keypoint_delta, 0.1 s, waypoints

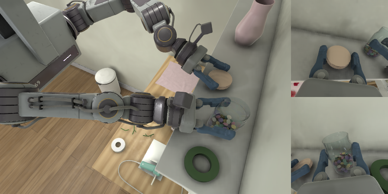R 149 315 156, 99 0 -16, -16 0 -99, 60. L 177 341 293, 77 26 -58, -60 0 -80, 60. Base. Camera 1787, -5 83 56, 100 6 0

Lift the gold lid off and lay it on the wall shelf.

R503500502499500485498500503 L500511500505499507494499492 B500500500
